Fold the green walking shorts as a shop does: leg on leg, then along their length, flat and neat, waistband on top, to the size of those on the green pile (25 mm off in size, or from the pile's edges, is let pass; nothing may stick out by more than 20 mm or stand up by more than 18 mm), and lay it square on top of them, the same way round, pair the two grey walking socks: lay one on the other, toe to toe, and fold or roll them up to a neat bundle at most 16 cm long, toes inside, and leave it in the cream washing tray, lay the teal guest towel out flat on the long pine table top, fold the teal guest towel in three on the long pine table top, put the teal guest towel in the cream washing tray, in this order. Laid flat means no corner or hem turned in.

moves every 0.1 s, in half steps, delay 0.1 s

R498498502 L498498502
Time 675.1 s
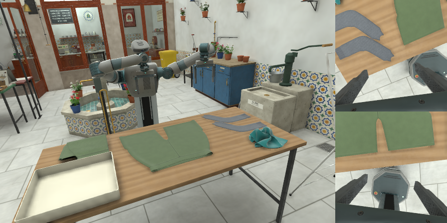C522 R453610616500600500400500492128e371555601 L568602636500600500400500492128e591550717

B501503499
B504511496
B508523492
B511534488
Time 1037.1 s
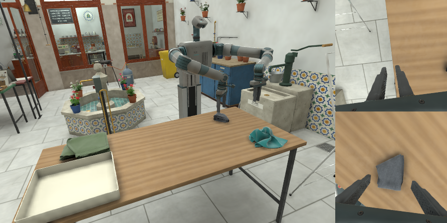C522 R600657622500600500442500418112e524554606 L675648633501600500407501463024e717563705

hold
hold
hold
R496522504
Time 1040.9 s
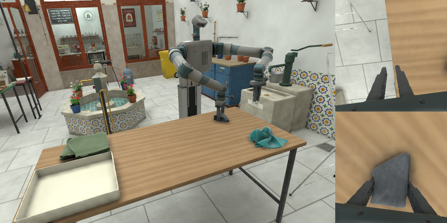C522 R599680623500600500442500418076e527569608 L674648632501600500407501463024e717562704

hold
hold
R498498502
R498498502500500500494
hold
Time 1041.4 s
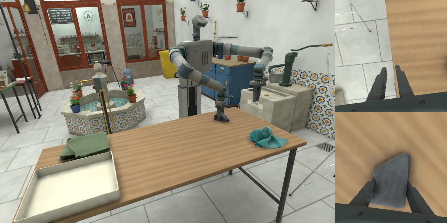C522 R599680623500600500442500418069e527569608 L674648632501600500407501463024e717562704

hold
hold
R498498502500500498494
hold
hold
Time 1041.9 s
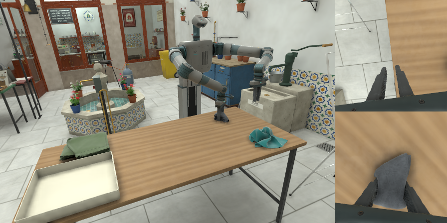C522 R599680623500600500442500418057e527569608 L674648632501600500407501463024e717562704

hold
R498498500500500500495
hold
R498498500500500500495
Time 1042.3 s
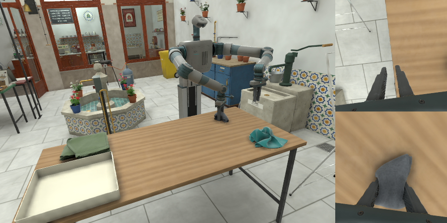C522 R599680623501600500442500418053e527569608 L674648632501600500407501463024e717562704

hold
hold
hold
R498498502500500500496
hold
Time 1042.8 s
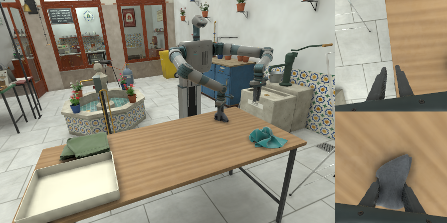C522 R599680623500600500442500418048e527569608 L674648632501600500407501463024e717562704

hold
hold
R498498502500500500495
hold
hold
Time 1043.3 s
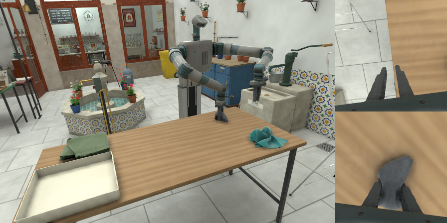C522 R599680623500600500442500418040e527569608 L674648632501600500407501463024e717562704

hold
R498496500
R498490500
R498484502
R498480502
R498476502
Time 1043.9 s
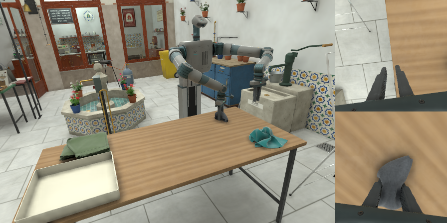C522 R599679623500600500442500418039e527568608 L674648632501600500407501463024e717562704

R498470500
R498464502
R498460502
R498458502
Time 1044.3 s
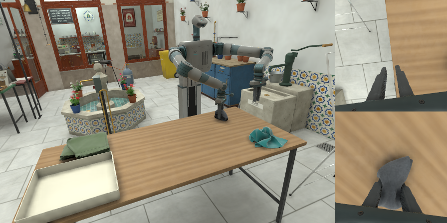C522 R599674623500600500442500418039e526566607 L674648632501600500407501463024e717562704

R498458502
R498466502
R498478502
hold
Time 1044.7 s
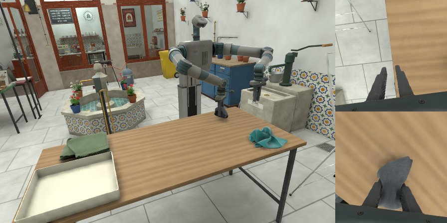C522 R599668623500600500442500418039e525562607 L674648632501600500407501463024e717562704

hold
hold
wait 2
B500499500
B500497500
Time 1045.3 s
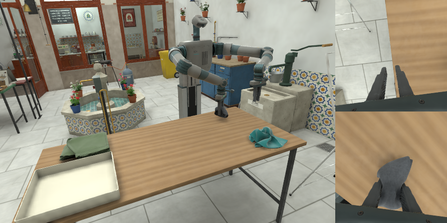C522 R599668623500600500442500418039e525561607 L674648632501600500407501463024e717562704

B501496500
B501494500
B501493500
B501491500
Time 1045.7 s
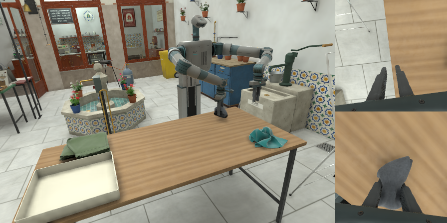C522 R597668622500600500442500418039e524561606 L673648631501600500407500463024e715562703

B502491500
B502490500
B501490500
B501489500
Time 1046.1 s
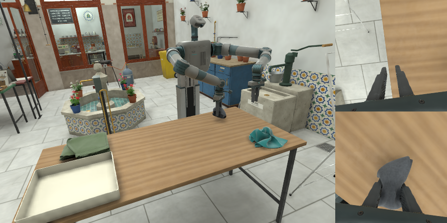C522 R594668620500600500442500418039e520561604 L669648629501600500407501463024e712562701

B502489500
B502490500
R498498500 B501490500
B501491500
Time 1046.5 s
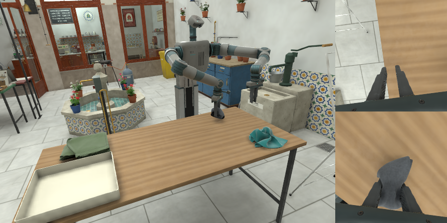C522 R590668618500600500442500418039e516561602 L666648627501600500407501463024e708562699

B501492500
B501493499
B501494499
B501495500
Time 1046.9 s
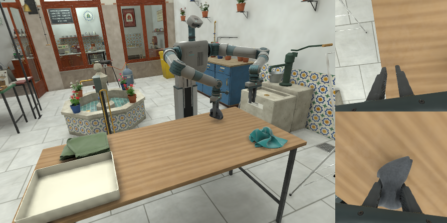C522 R587667616500600500442500418039e513561600 L662648625501600500407501463024e705562697

hold
hold
B500499500
B500498500
